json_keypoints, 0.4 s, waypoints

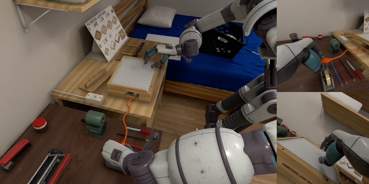R 573 90 142, 59 17 -79, 76 21 61, 33, tips 21 32 153, 34 86 154, 9 85 154. L 542 663 92, 7 -53 -84, -100 -4 -6, 10, tips 22 -35 153, 24 -75 155, 9 -56 78. Base. Camera 379 1039 764, 20 -72 -66, -95 -30 4
{"right": {"points": [502.8, 69.9, 236.9, 553.3, 84.7, 125.9, 593.5, 95.7, 158.2], "thumb": [21.5, 32.4, 152.6], "index": [33.7, 85.6, 154.3], "middle": [9.1, 85.5, 154.3]}, "left": {"points": [533.5, 727.2, 193.1, 527.2, 662.8, 90.9, 557.0, 664.0, 92.7], "thumb": [22.0, -35.2, 152.9], "index": [24.4, -75.4, 155.1], "middle": [8.8, -55.7, 78.2]}, "base": [0.0, 0.0, 0.000]}

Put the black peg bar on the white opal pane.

{"right": {"points": [604.0, -52.2, 248.0, 639.2, -47.1, 130.2, 686.3, -41.6, 157.2], "thumb": [21.6, 30.2, 153.4], "index": [33.8, 85.4, 154.1], "middle": [8.4, 85.6, 154.3]}, "left": {"points": [533.9, 727.2, 193.8, 532.4, 663.0, 92.0, 552.3, 663.8, 93.2], "thumb": [24.8, -58.2, 145.9], "index": [27.7, -53.0, 147.1], "middle": [8.8, -55.2, 78.8]}, "base": [-0.1, -0.2, 0.000]}
